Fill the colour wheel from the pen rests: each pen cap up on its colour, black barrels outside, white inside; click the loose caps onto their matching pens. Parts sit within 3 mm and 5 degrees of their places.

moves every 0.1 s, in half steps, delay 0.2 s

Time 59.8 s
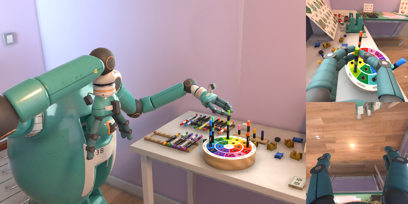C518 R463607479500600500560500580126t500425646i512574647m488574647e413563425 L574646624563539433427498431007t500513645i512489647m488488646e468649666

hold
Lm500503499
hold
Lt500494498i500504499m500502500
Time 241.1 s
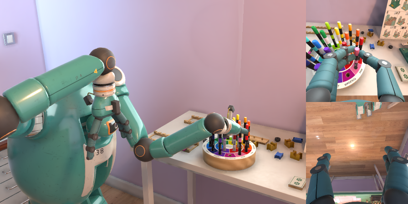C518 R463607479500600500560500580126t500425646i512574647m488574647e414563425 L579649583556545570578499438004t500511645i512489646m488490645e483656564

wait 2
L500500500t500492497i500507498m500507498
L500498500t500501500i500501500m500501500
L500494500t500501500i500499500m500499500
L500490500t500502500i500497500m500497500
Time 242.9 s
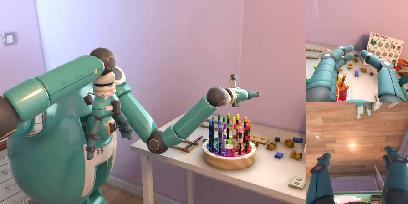C518 R463607479500600500560500580126t500425646i512574647m488574647e414563425 L595613598575517564566473430016t500517645i512484646m488484646e496652571

L518388546513524457500e527506572
L509388541515528459500e526502579
L501390538518534462500e521500598
L495398540518540466500e518498623
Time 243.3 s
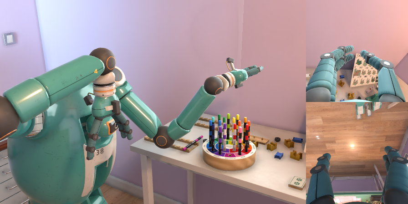C518 R463607479500600500560500580126t500425646i512574647m488574647e414563424 L601586609586482547538462416016t500517645i512484646m488484646e504654590

L491426540516542475500e507496641
L492464544514542485500e488496652
L491500554506544497500e464490667
L491532567497544509500e441482673
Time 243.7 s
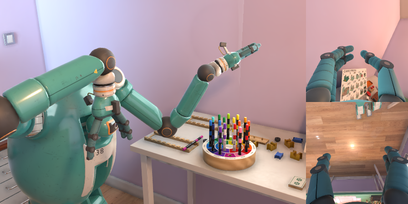C518 R463607479500600500560500580126t500425646i512574647m488574647e414563424 L600569617591461517504468405016t500517645i512484646m488484646e505653619

L492566572490540522500e424476658
L494590572482534534500e418472634
L495602564479528540500e422470609
L493608554477522545500e428468588
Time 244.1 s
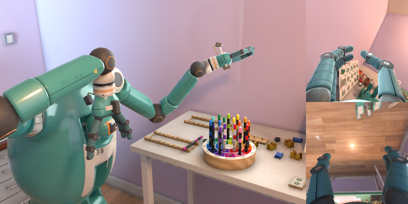C518 R463606479500600500560500580126t500425646i512574647m488574647e413563425 L598582632596475492482460410016t500517645i512484646m488484646e491649652

L490612544478518547500e437468568
L484612535478514549500e445468556
L477614529479512552500
L469614522480510556500
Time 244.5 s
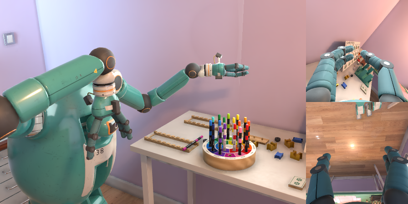C518 R463606479500600500560500580126t500425646i512574647m488574647e413563425 L596606641598506480488440421016t500517645i512484646m488484646e477642668

L460608515480508558500
L451608513480506560500
L441604512482504560500e476472525
L433598512484502562500
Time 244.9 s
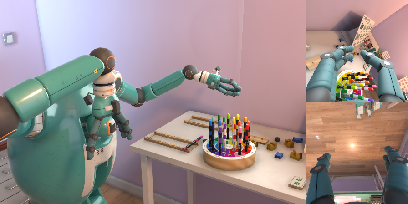C518 R463607479500600500560500580126t500425646i512574647m488574647e414563425 L587632645586542471512429431016t500517645i512484646m488484646e470637674

L427592511488500561500
L422590510490500561500
L419584510490498559500
L415580513492496558500
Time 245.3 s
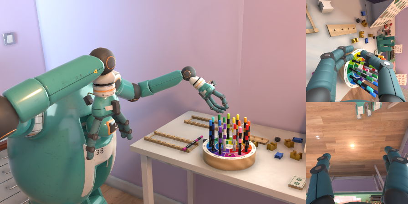C518 R463607479500600500560500580126t500425646i512574647m488574647e414563425 L571653648559573465543435438016t500517645i512484646m488484646e465632678

L411578516496494556500
L415574515497494551500
L439560511498496537500
L468544506500498520500
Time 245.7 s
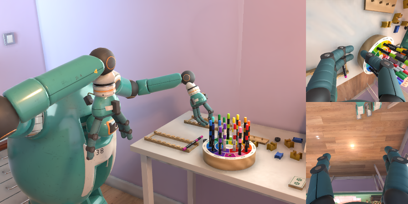C518 R463607479500600500560500580126t500425646i512574647m488574647e414563425 L551670651528589464569455443016t500517645i512484646m488484646e462629681

L486532502500500510500
L494526501
L498516498
hold
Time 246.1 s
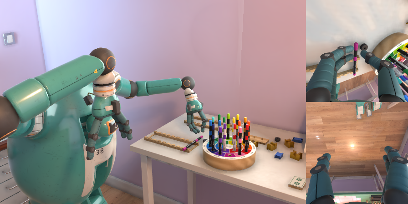C518 R463607479500600500560500580126t500425646i512574647m488574647e414563425 L546678652519591463573462444016t500517645i512484646m488484646e461630680

hold
hold
L504508497
L505518493500502500500
L506522491
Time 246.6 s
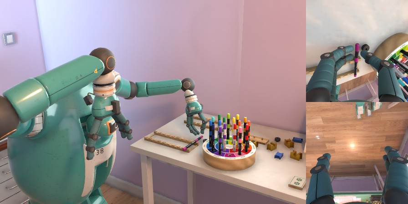C518 R463607479500600500560500580126t500425646i512574647m488574647e414563425 L546680651519591463573462443016t500517645i512484646m488484646e461631680

L505520491
L503516495
L502510498
L502504498
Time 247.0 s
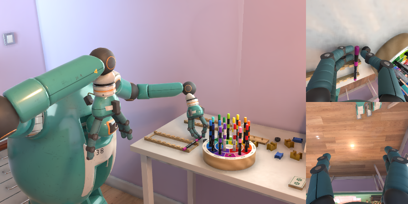C518 R463607479500600500560500580126t500425646i512574647m488574647e414563425 L547684650518591463573462443016t500517645i512484646m488484646e462632679

hold
hold
L500500500
Lt500496500i500504500m500503500
Lt500495500m500504500
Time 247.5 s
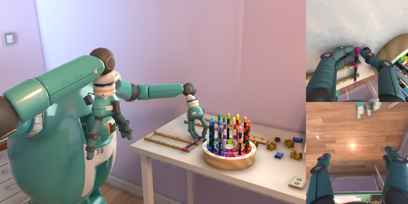C518 R463607479500600500560500580126t500425646i512574647m488574647e414563425 L547684649518591463573462443016t500517645i512484646m488484646e462633678

Lt500495500i500504500
Lt500495500i500505500m500504500
Lt500498499i500501499m500501500
Lt500495497i500504498m500503498
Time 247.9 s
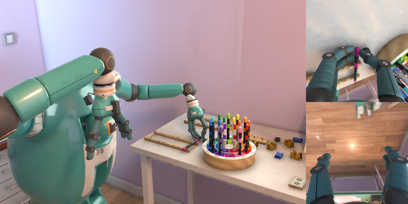C518 R463607479500600500560500580126t500425646i512574647m488574647e414563425 L547684649518591463573462443009t500513646i512487647m488487647e462633678

L500498500t500494497i500505498m500504498
L500484500
L500466498m500505499
L503446493500502498500
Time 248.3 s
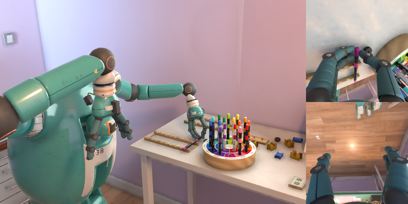C518 R463607479500600500560500580126t500425646i512574647m488574647e414563425 L547683649518591463573462443008t500512645i512488646m488487646e462633679

L506430489499506494500
L515412471498514486500e512470510
L526400451498522476500
L530396442497526472500
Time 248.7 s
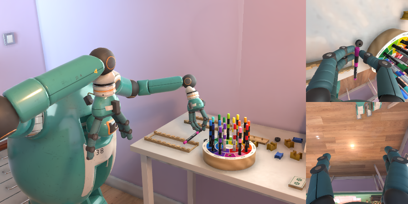C518 R463607479500600500560500580126t500425646i512574647m488574647e413563425 L549668646521590462568458440008t500512645i512488646m488488647e464627681

L528396442497526470500
L530396440498526468500
L530400438500526464500
L532406429501528457500
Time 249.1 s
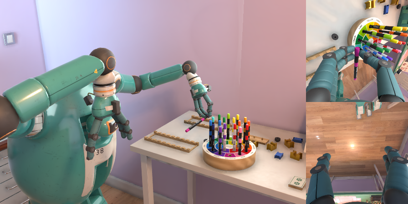C518 R463607479500600500560500580126t500425646i512574647m488574647e413563425 L556646633533583455544445429008t500512645i512488646m488488647e470623681

L533414421501532451500
L532416417505534446500
L530418418508532442500
L526416416511530437500
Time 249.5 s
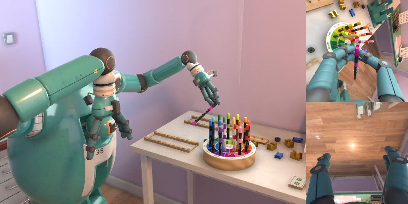C518 R463607479500600500560500580126t500425646i512574647m488574647e413563425 L562628618547572448510437423008t500512645i512488646m488488647e476622679

L522418417512530433500
L517432422516526430500
L511450427520522429500
L505470434520516431500
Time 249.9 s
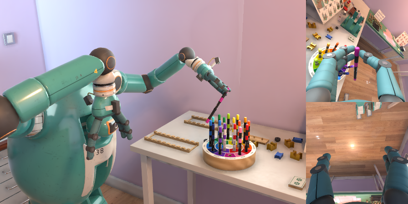C518 R463607479500600499560500580126t500425646i512574647m488574647e413563425 L568608598565547441460455420008t500512645i512488647m488488647e484623674

L498490445519512438500
L497514462516508452500
L498538476509504470500
L498576488505502483500
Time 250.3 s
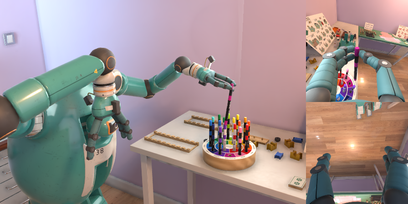C518 R463607479500600500560500580126t500425646i512574647m488574647e413563425 L569604587575525439440488421008t500512645i512488647m488488647e485628672

L499606494503502491500e447562489
L497606496501500496500e450552491
L498588498501500496500
L500566498
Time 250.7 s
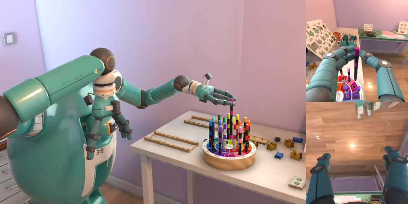C518 R463607479500600500560500580126t500425646i512574647m488574647e414563425 L568624584577518439438498422008t500512645i512488647m488488647e475642668

L500542498502500498500
L500522500
hold
hold
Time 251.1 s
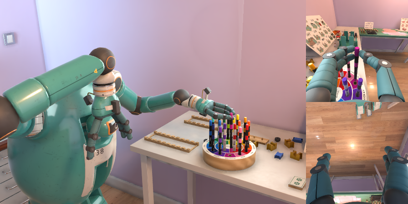C518 R463606479500600500560500580126t500425646i512574647m488574647e414563425 L568634584577517439438500422008t500512645i512488647m488488647e470647667

L500502500503500504500
L500506498505500505500
L500508498
L500510498502500502500
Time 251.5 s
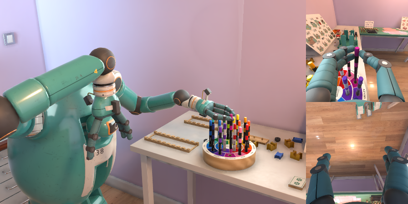C518 R463607479500600500560500580126t500425646i512574647m488574647e414563425 L568635584577520439438500422008t500512645i512488647m488488647e471646667

L498514500
L500516500
L500518500
L500516500500500502500
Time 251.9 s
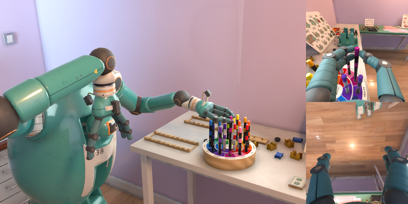C518 R463607479500600500560500580126t500425646i512574647m488574647e414563424 L568637584577521439438501422008t500512645i512488647m488488647e470647667

L500512502508500513500
L500506500518500523500
L500502500523500528500
L502506498524500530500
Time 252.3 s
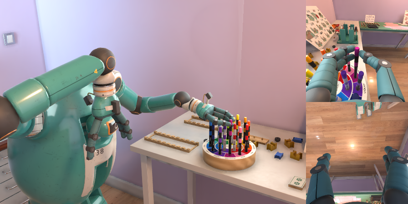C518 R463607479500600500560500580126t500425646i512574647m488574647e414563425 L568640584574531441438500422007t500512645i512488647m488488647e473644668

L502506498524500530500i500505498m500505497
L502510500524500530500
L502512500524500532500
L502512498524500532500i500506498m500501500
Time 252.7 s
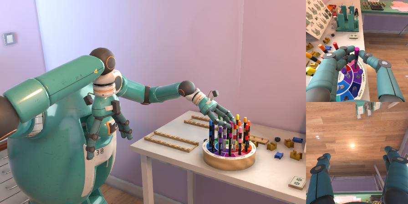C518 R463607479500600500560500580126t500425646i512574647m488574647e414563425 L568643584564557449438500422005t500512645i512488646m488491645e486632669

L502514498524500530500
L502516498524500530500
L504516499526500530500
L504516497523500526500
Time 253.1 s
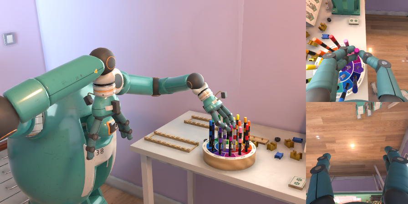C518 R463607479500600499560500580126t500425646i512574647m488574647e414563425 L568647584549578461438500422004t500511645i512488646m488491645e498622665

L502510498513500516500
L498504500505500507500
hold
hold
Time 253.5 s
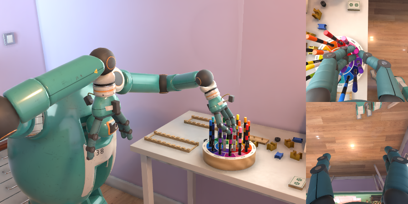C518 R463607479500600500560500580126t500425646i512574647m488574647e414563425 L568649584538588470438500422003t500511644i512488646m488492645e505618660

hold
L502502500t500498500i500503499
L502500500t500499500i500501500
L500498500t500501500i500499500m500499500
L500492500t500503500i500497500m500497500
L500480500t500504500i500496500m500495500
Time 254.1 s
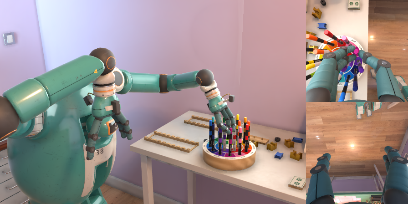C518 R463607479500600500560500580126t500425646i512574647m488574647e414563425 L568648584538588471438501422005t500511645i512487647m488491645e505618660

L500462498t500505500i500496500m500495501
L500440498t500505500m500495501
L498422500i500498500m500495501
L491430504m500496501
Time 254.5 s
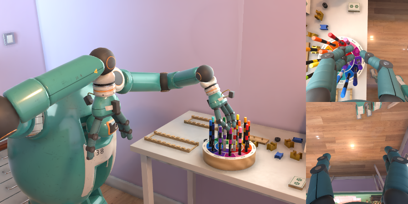C518 R463607479500600500560500580126t500425646i512574647m488574647e414563425 L568640583538588471438501422015t500517645i512483647m488486645e507615659

L474450505t500501501i500499500
L441464510
L410468518
L404472519
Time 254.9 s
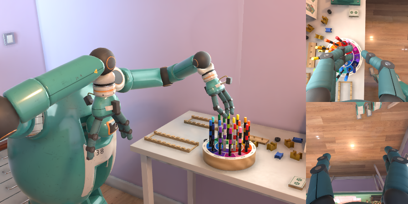C518 R463607479500600500560500580126t500425646i512574647m488574647e414563424 L564629584538588470438501422019t500519645i512482647m488483646e508610659

L416478517
L439484513e474486523
L459490507
L478496504
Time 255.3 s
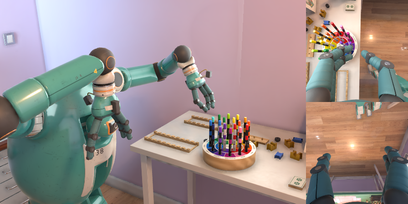C518 R463607479500600500560500580126t500425646i512574647m488574647e413563425 L544623589538588471438501422019t500519646i512482647m488483646e499605669

L494500501
hold
hold
hold
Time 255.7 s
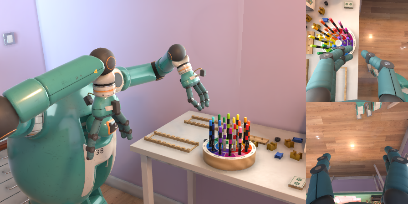C518 R463607479500600500560500580126t500425646i512574647m488574647e413563425 L541622589538588470438500422019t500519646i512482647m488483646e498604670

hold
hold
hold
hold
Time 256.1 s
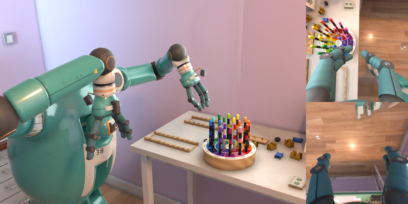C518 R463607479500600500560500580126t500425646i512574647m488574647e413563425 L541622589538588470438500422019t500519646i512482647m488483646e498604670

hold
hold
hold
hold
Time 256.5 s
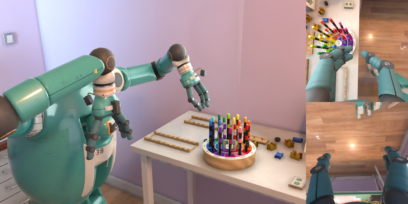C518 R463607479500600500560500580126t500425646i512574647m488574647e413563425 L541622589538588471438500422019t500519646i512482647m488483646e498604670

done
